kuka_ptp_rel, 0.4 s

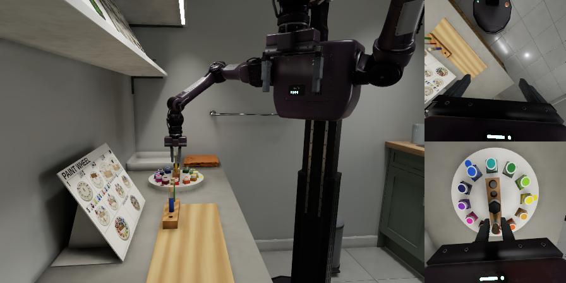R joints 73 111 -109 92 -54 5 26, 193 -629 131, 1 0 -100, -70 71 -1, 24. L joints 141 16 -122 90 -76 48 156, 491 82 486, 0 0 -100, 0 100 0, 110. Torso joints 858. Base. Camera 1091 334 470, -77 -62 -18, -63 78 1

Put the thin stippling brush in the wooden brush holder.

R: PTP_REL {A1 -0.12, A2 0.56, A3 10.65, A4 8.25, A5 -10.39, A6 -2.86, A7 -5.91}
L: PTP_REL {A1 -0.24, A2 -0.39, A3 -0.21, A4 -0.57, A5 0.05, A6 0.11, A7 -0.24}
